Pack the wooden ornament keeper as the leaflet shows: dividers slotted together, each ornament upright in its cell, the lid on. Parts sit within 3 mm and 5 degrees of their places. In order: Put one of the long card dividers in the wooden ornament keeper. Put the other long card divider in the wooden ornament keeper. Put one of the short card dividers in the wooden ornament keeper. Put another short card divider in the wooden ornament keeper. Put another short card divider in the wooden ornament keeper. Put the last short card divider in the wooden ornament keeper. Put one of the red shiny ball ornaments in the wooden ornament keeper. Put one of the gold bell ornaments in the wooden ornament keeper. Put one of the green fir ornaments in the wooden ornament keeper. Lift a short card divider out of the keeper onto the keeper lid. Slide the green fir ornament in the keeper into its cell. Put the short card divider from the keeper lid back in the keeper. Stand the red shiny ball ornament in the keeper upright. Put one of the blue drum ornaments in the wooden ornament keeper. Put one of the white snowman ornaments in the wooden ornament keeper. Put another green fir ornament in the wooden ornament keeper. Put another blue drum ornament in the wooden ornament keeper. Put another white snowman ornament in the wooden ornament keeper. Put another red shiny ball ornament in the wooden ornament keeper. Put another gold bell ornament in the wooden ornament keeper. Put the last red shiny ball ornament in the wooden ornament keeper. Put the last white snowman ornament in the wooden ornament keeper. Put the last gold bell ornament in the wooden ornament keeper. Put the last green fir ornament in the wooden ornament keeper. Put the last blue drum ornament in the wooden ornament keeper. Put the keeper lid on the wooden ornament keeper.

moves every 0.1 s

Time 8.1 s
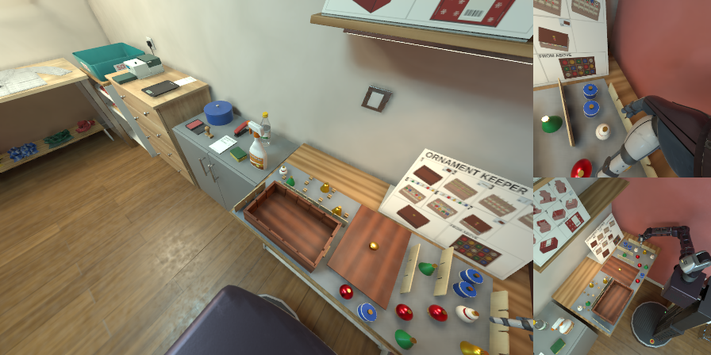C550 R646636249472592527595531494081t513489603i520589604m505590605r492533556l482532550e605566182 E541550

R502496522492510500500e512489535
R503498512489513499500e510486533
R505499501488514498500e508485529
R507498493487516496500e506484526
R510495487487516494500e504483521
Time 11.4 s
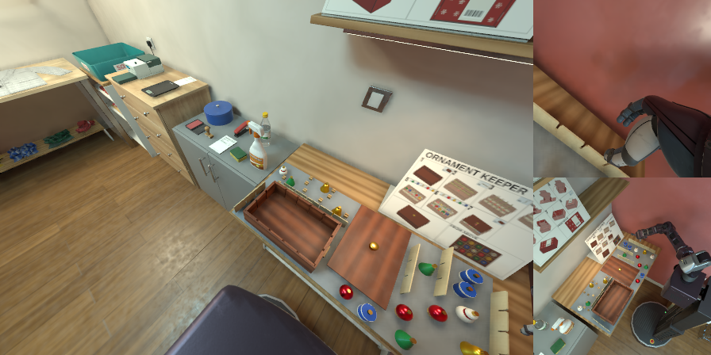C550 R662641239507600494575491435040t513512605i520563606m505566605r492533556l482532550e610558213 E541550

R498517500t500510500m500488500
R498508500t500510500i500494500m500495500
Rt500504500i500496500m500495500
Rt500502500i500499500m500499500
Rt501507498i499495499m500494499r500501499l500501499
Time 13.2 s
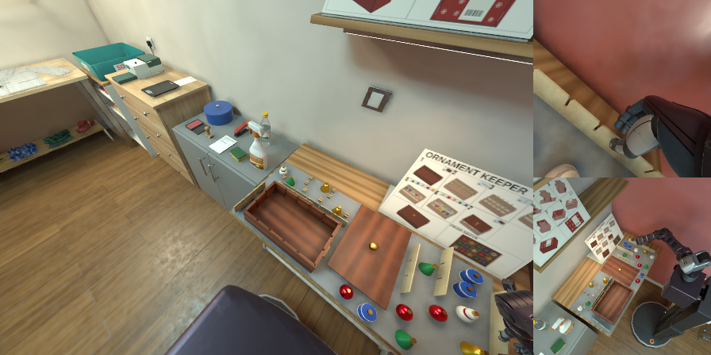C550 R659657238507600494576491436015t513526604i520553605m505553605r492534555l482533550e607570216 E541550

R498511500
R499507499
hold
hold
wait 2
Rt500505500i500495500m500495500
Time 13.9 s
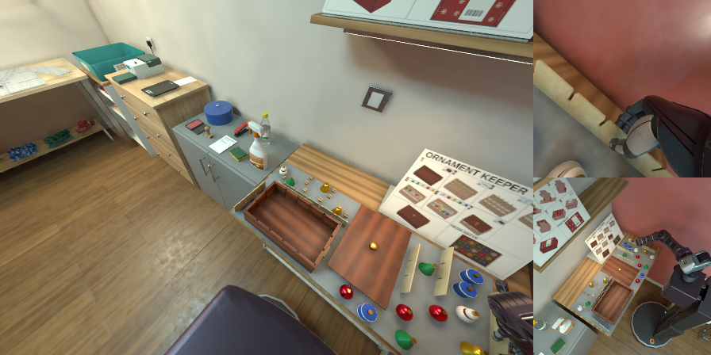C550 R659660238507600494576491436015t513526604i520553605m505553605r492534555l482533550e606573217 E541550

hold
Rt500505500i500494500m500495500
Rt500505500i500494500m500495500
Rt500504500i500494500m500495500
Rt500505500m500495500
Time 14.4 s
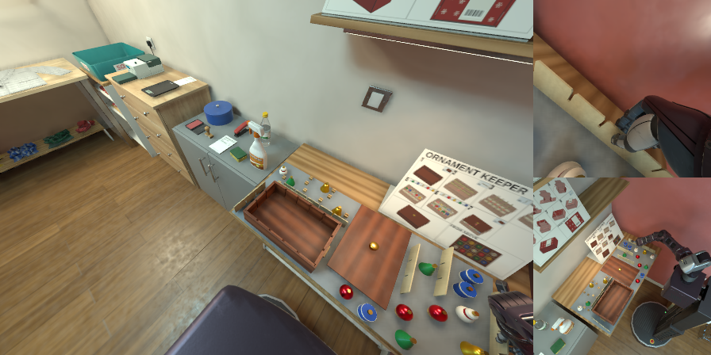C550 R659660238507600494576491436001t513532605i520545606m505546606r492534555l482533550e606573217 E541550

R498499500t500509497i499495498m500496498
Rt503524488i497488494m499490493r500500498l501500498
Rt505536476i495482489m498484488
Rt506537474i494481489m498482487r500500498l501500498
Rt506537475i494480489m498481488r500500498l500500498
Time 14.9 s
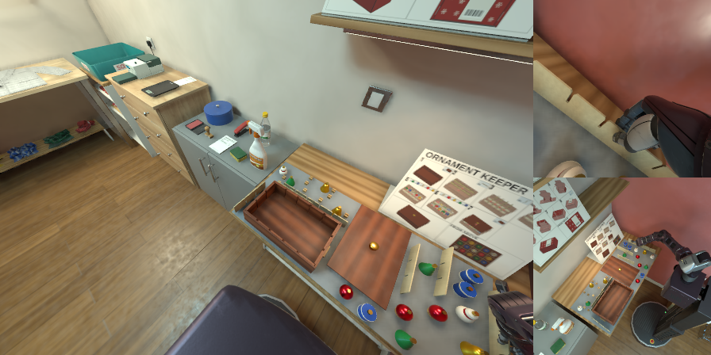C550 R659660238507600494576491436000t513535604i520544605m505545605r492534553l482533548e606573217 E541550

Rt506536476i494479489r500500498
Rr500500498l500500498
Rr500500498
hold
Rt507536476m498481487r500500498l500501498
R499494500
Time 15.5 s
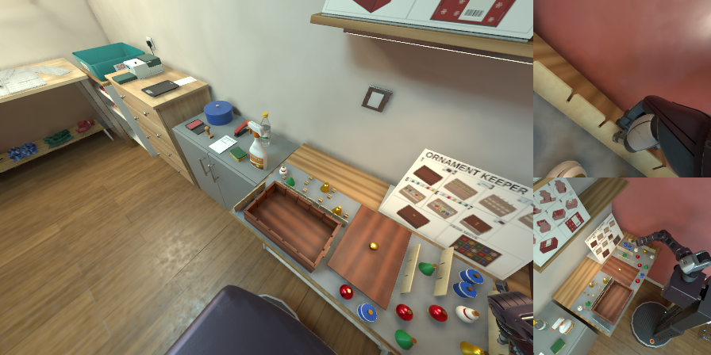C550 R659660238507600494576491436000t513535604i520544606m505545605r492534550l482534545e606573217 E541550

R499486500
R498474501r500501498l500501498
R496462502
R491456507500499500500
R483458515500496500500e506472489
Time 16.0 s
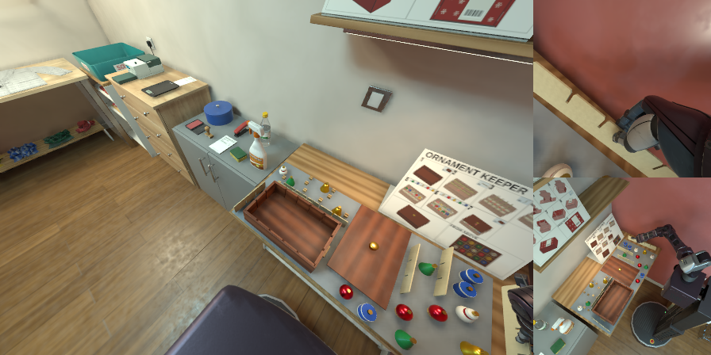C550 R658646240507600494577491436000t513535604i520544606m506544605r492535547l482535543e609563211 E541550

R472469525500491500500i494479488r500501500e503476495
R462482535500485500500e501484503
R455492542500481500500e500493512
R453498544500480500500e499499518
R452499545500481500500e497501526
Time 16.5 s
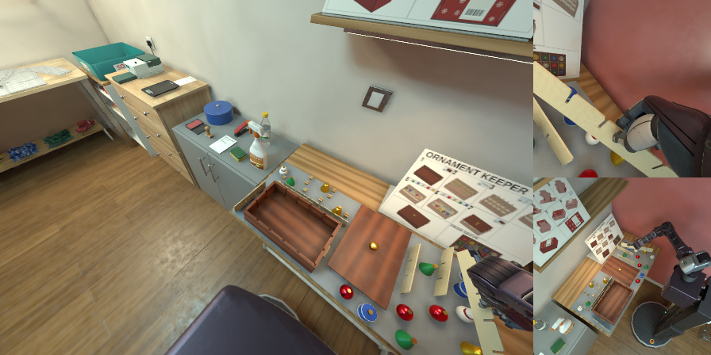C550 R638638259509600497591490461000t513535604i520544605m506544605r492536547l482535542e610556214 E541550

R452499545500482500500e495498533
R451500545500482501500e493496538
R450500545500482500500e490494542
R450499543500482500500e488495540
R449499543500481500500e484494543
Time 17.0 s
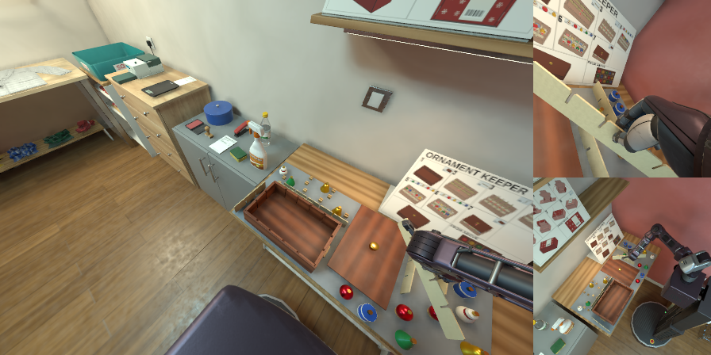C550 R616638279510600499599490488000t513535604i520544605m506544605r492536547l482535542e606554233 E541550

R449500541500482500500e482498540
R447499541500482500500e479500540
R447499539500482500500e476495540
R447499538500481500500e471493542
R446499537500481500500e469496539
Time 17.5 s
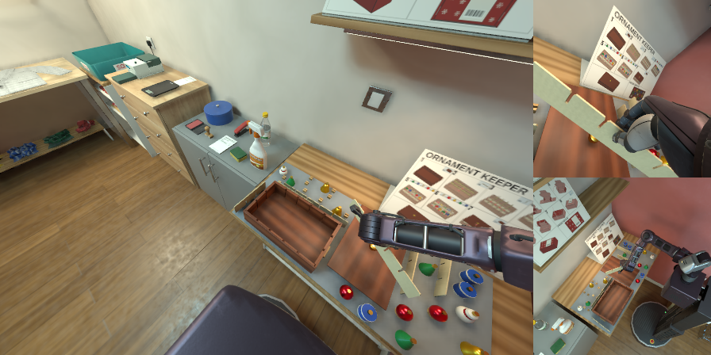C550 R587638302510599502597490523000t513535604i520544605m506544605r492536547l482535542e594552254 E541550

R445499536500482500500e471500532
R444500535500482500500e470505529
R444499535501482500500e470505526
R443499535501482500500e471512522
R443500534500481500500e478525513
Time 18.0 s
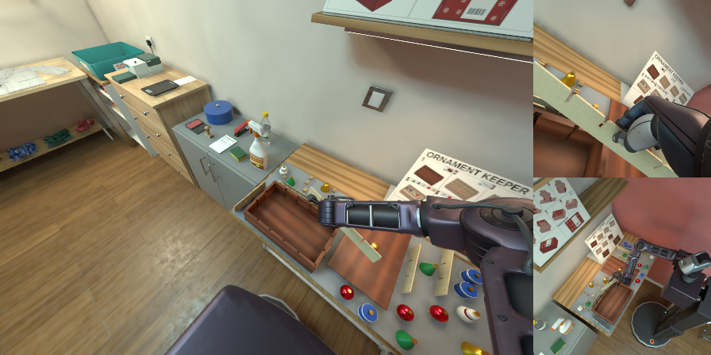C550 R559637320509599505584490553000t513535604i520544605m506544605r492536547l482535542e579555269 E541550

R443500533500481500500e479532509
R446500532501482500500e475533509
R451500529501484500500e476528507
R459501524501486500500e478525505
R471504516501490500500e484524501
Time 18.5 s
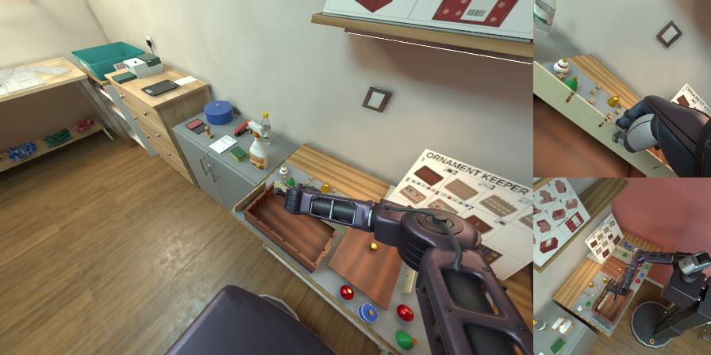C550 R537638333507599507568490573000t513535604i520544605m506544605r492536547l482535542e567569273 E541550

R484509509e490524496
R494510503e494519496
R498506501
R499502500
hold
hold
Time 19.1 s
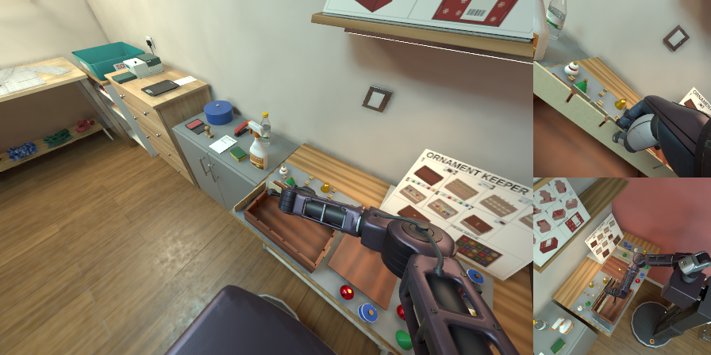C550 R533641336507599508565489575000t513535604i520544605m506544605r492536547l482535542e563576273 E541550

hold
hold
R500500499
R501500498
Rt508536476i494478488r499501499
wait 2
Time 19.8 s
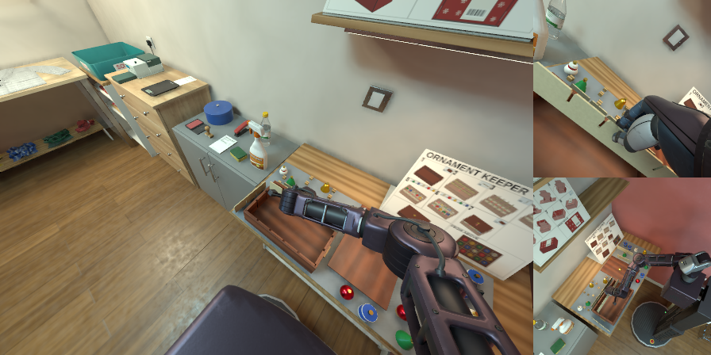C550 R533641336507599508565489575000t513535604i520544606m506544605r491536547l482535542e564577272 E541550

Rl502497503
hold
hold
hold
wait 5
R494499497502500500500e498494503
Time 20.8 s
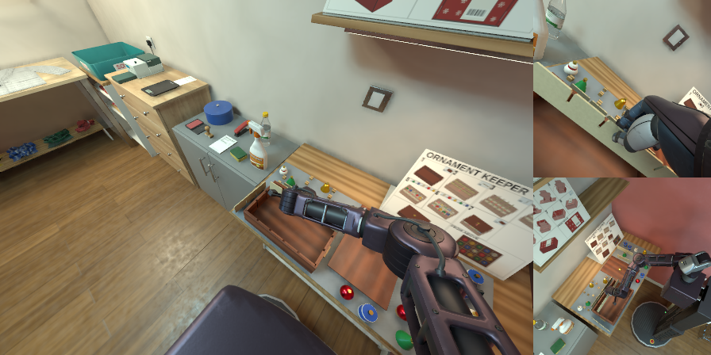C550 R533641336507599508565489575000t513535604i520544606m506544605r491536547l483532545e564577272 E541550

R489499493503500499500e494487507
R486499491504500498500e490483510
R488500492504500498500e489483510
R493500495e494489506
Re497495503
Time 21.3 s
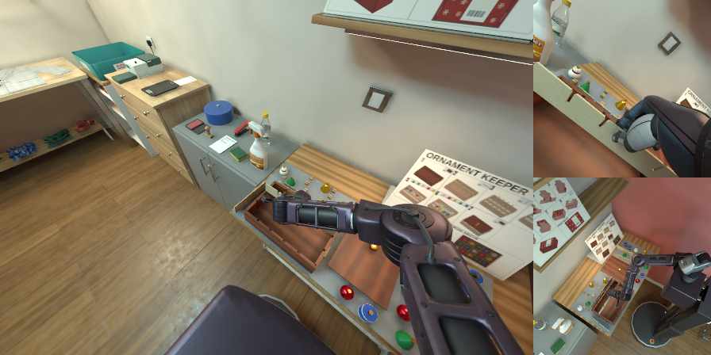C550 R529641333509599514565483575000t513535604i520544606m506544605r491536547l483532545e560570276 E541550

hold
hold
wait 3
R500502499501501499500
R500505499
R499507499
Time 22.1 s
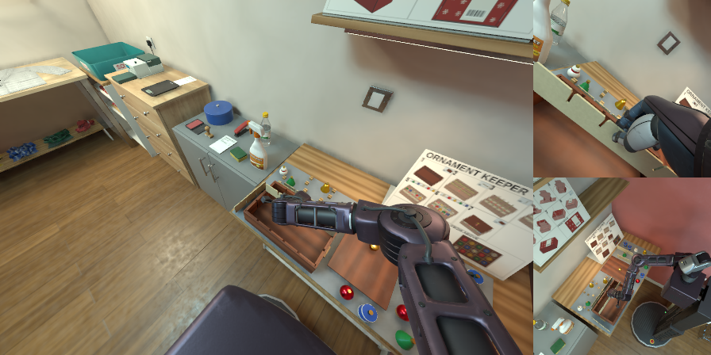C550 R529642333510598515565483574000t513535604i520544606m506544605r491536547l483532545e559571276 E541550

R499507499
R500507499e500510497
R500507500e501511496
Re501508497
hold
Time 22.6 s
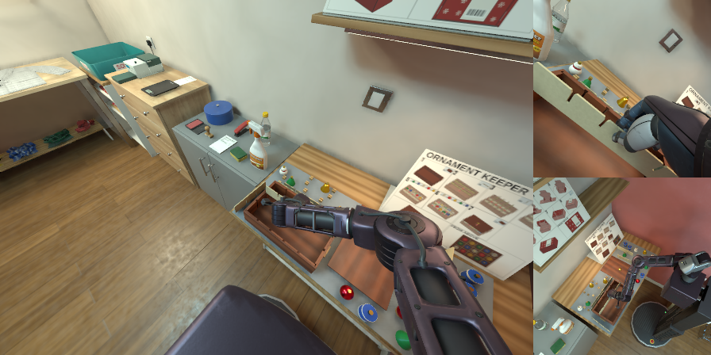C550 R529645333510598515565483574000t513535604i520544606m506544605r491536547l483532545e559575275 E541550

hold
R499500499
hold
R499504499
R499510499e499513495
R499517499e498522491
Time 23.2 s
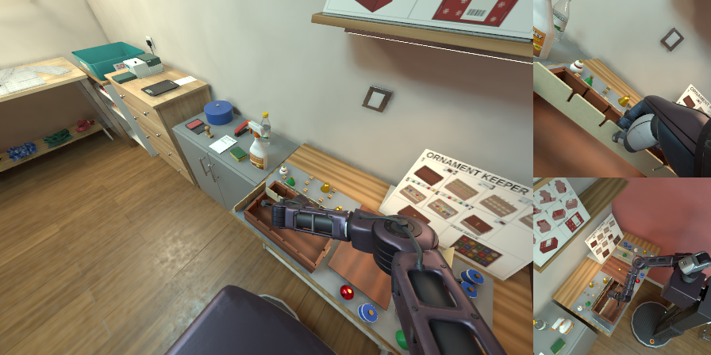C550 R528648332510598515565483574000t513535604i520544606m506544605r491536547l483532545e559577274 E541550

R500521499e496526489
R500521499e495524490
R500518499e495519492
R499514500e496514493
R499509500e497511494
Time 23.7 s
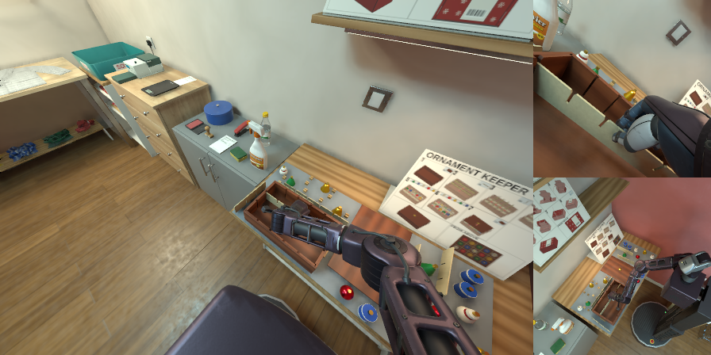C550 R528657333510598515565483574000t513535604i520544606m506544605r491536547l483532545e556587270 E541550

R499506499e499507495
hold
hold
hold
Rt504520491i497488495m499490494l500500501
Rt500499500i500499500m500499500l500500501
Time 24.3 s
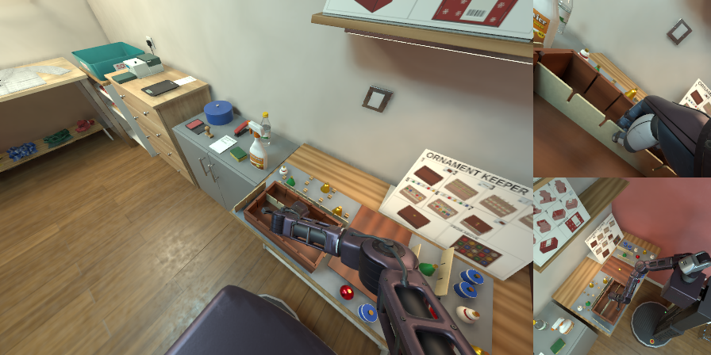C550 R529659332510598515565483574000t513534604i519544606m507545605r491536547l483532545e556589269 E541550

Rt500498500i500502500m500502500l501500500
R499500500t500496500i500504500m499504500l500500499
Rt500493500i500509499m500508499r500500501l500500501
Rt500492500i500509499m499507500r501497503
Rt500495500i500505499m499504500r500499504l500501503
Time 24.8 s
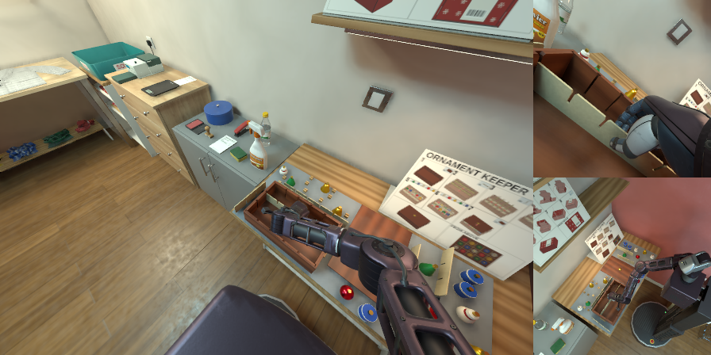C550 R528659332510598515565483574015t513526604i520554605m506553605r492535549l482532546e556589269 E541550

Ri500501500r500498504
Rr500499505l500500502
hold
Rr500501503l500500501
Rr500500502l501500501
Rr500500501
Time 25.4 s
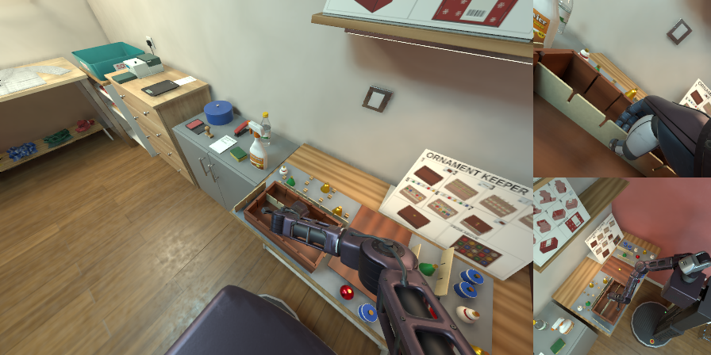C550 R528659332510598515565483574016t513525604i520553605m505553605r492534555l482533549e556589269 E541550

R500498500t499498500i500502500m500502500
R500492500e505500498
R500483501e508497499
R501472506e508481508
R502466515e505470514
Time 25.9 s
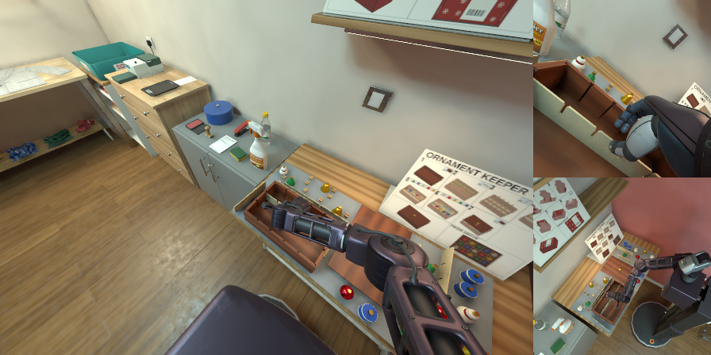C550 R529650334510598515565482574020t512523604i520555605m505555605r492534555l482532550e558587270 E541550

R505471531499500501500e495480513
R508482545498499501500e483497507
R515491544497499501500e480507503
R520498530496499502500e486509500
R519504504495499502500e505513490
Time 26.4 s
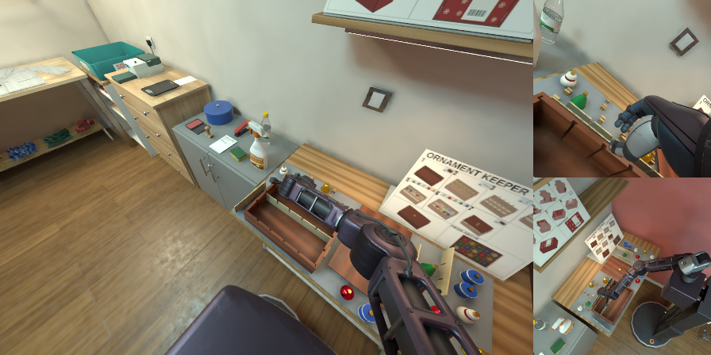C550 R534644351507599510565487575020t512523604i520555605m505555605r492534555l482532550e552583273 E541550

R516508482496498502500e520519483
R510512479498499501500e517518484
R505515488
R500515497
R498513500
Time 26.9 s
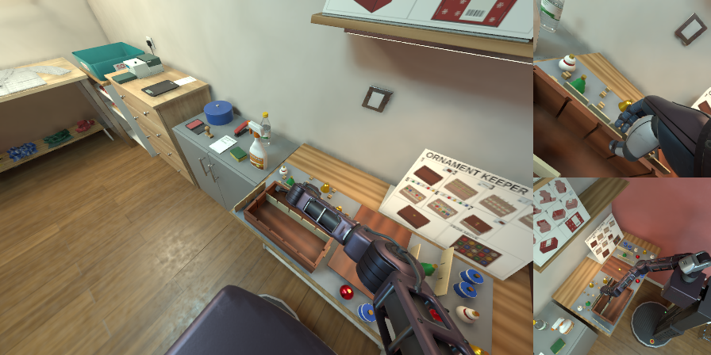C550 R539650345505600506564492577020t512523604i520555605m505555605r492534555l482532550e557590268 E541550

R499510500
R500509499
hold
R499502500
R499500500
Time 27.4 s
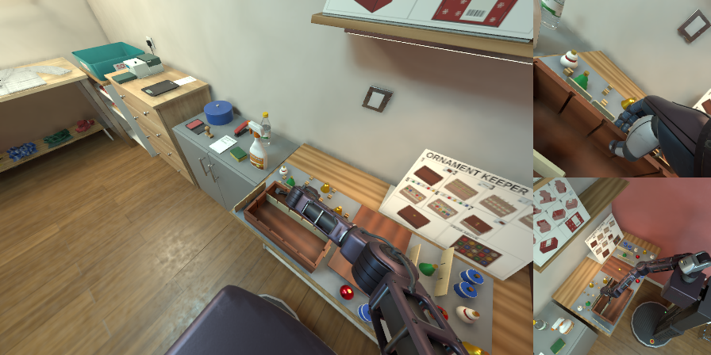C550 R539653345505600507564492576020t512523604i520555605m505555605r492534555l482532550e555592268 E541550

hold
hold
R497500496
R493499492
R491499489
R490500489
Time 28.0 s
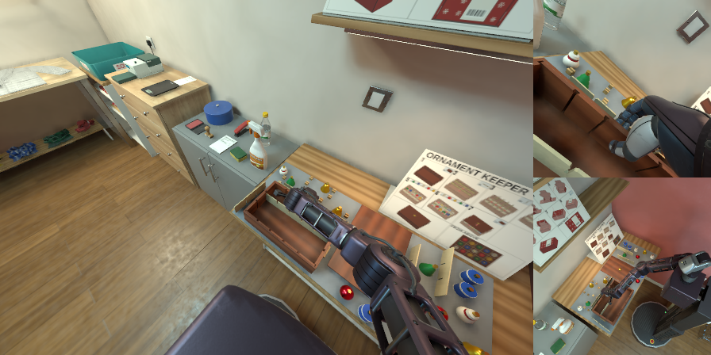C550 R538653343505600507564491576023t512523604i520558606m505558606r492534555l482532550e556593266 E541550

R489499488i500496499m500496499
R490498489i500495499m500495499
R494495494i500494499m500494499
R498492499
R500493500i499495499m500495498
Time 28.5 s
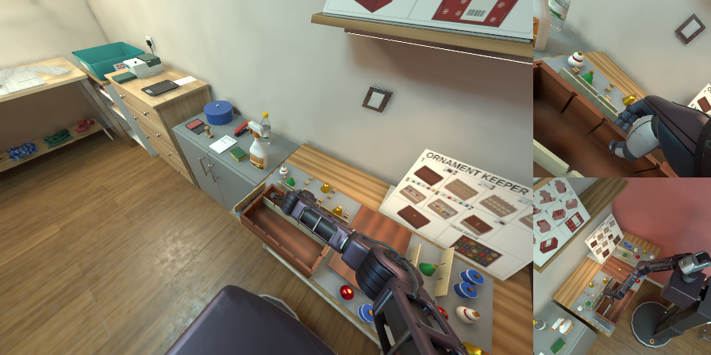C550 R534652340505600507564491576021t512523604i521556606m505556606r492534555l482532550e557594265 E541550

hold
hold
hold
hold
R500492500t501502500m500499500
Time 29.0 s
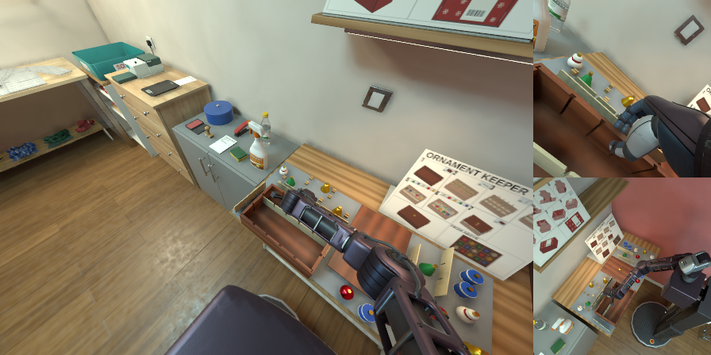C550 R535651340505600507564491576018t512523604i520553605m505554604r492534555l482532550e557593266 E541550

R503484500t501513497i499495499m500495499r500500499l500501499e509491503
R516479500t503524491i499489496m499490496r500500497l500500498
R531480500t503526488i498487495m499488494
R544487501t499490503i501506502m500505502r500500501l500500501
R549495501t499485506
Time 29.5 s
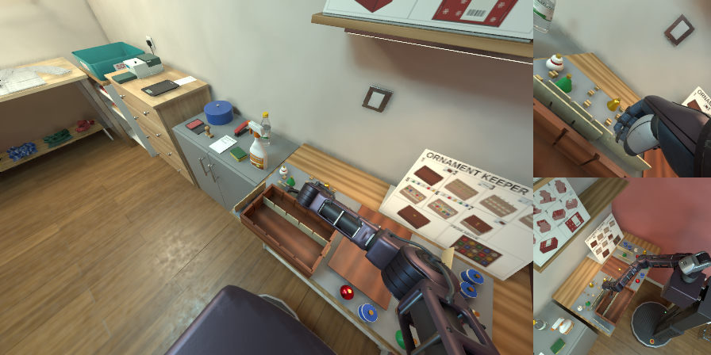C550 R548643340505600507564491576001t513535601i519549604m505548603r492534554l482533549e567589264 E541550

R542506501i501506502
R530514501r500500501l500500501
R515517500
R505516499e498503499
R500510499
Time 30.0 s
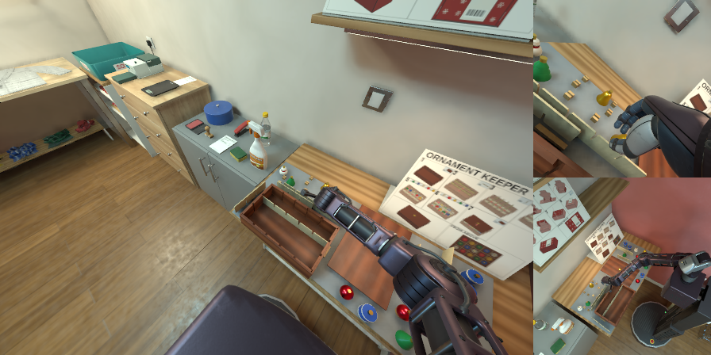C550 R559649340505600506564492577015t513526605i520553605m505553605r492534555l482533550e572589260 E541550

R499504500
hold
hold
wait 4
R499505500501502498500
R498512500503503497500
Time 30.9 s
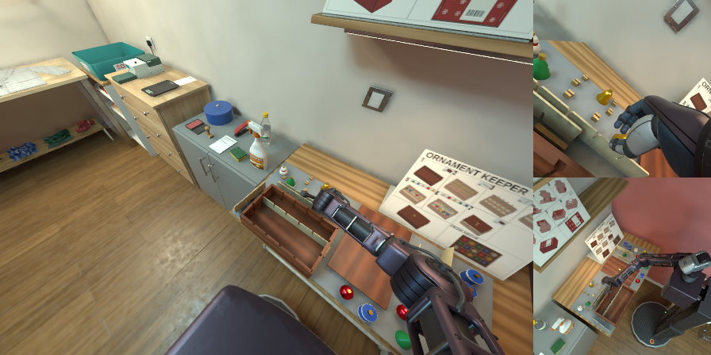C550 R559651341507599507565490575015t513526605i520553605m505553605r492534555l482533550e571590261 E541550

R497515499503503497500
R497514499502502498500
R499512499
R499512500
R499511500e492509497
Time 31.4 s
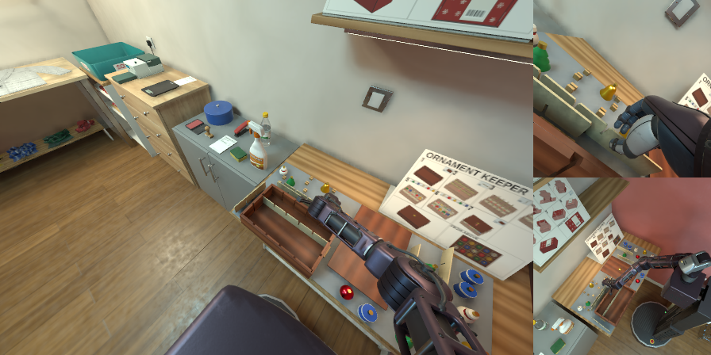C550 R559658341509599509566487574015t513526605i520553605m505553605r492534555l482533550e566594261 E541550

R499509500e492510497
R499506499
hold
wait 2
Rt500506500i500495500m500496500
hold
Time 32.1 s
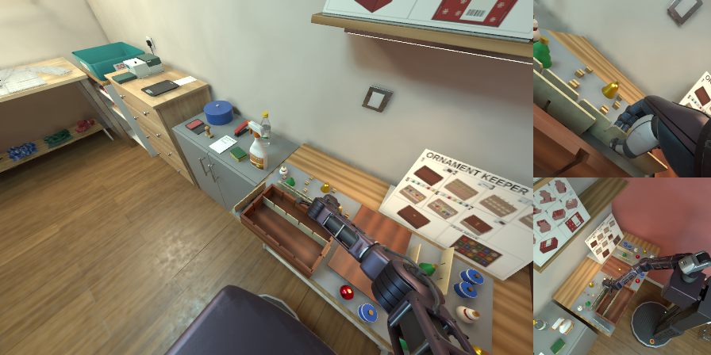C550 R559660341509599510566487574015t513526605i520553605m505553605r492534555l482533550e564596260 E541550

Rt500505500i500494500m500496500
Rt500505500i500494500m500496500
Rt500505500i500494500m500496500
Rt500505499m500495500
Rt500500499i500499499m500495500
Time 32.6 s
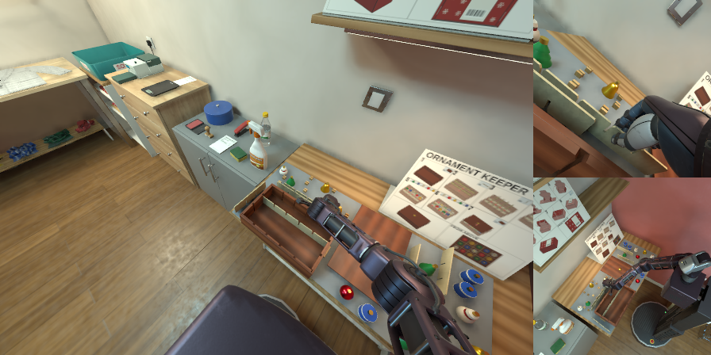C550 R559660341509599510566487574001t513533605i520545606m505547605r492534555l482533550e564596260 E541550

Rt501510496i498494497m500497498
Rt503526488i496487494m499491494r500500498l500500498
Rt505538477i495481491m499486490l501500498
Rt506539474i495479489m499483489r500500497
Ri495478488l501501498
